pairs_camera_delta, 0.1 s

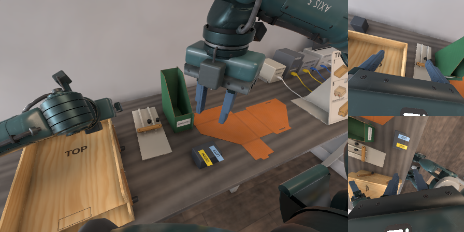R 76 -9 323, 0 75 67, 81 39 -44, 40. L -220 -6 474, -21 -1 98, 94 -28 20, 110. Base. Head -23 42. Camera 498, 0 -74 -67

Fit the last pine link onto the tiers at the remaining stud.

R: position x=+0 y=+0 z=+0 rotation rx=+0.0 ry=+0.0 rz=+0.0 | L: position x=+42 y=-15 z=+41 rotation rx=+0.5 ry=-2.5 rz=+4.3 | base forward=+0 left=+0 turn_left=+0.0
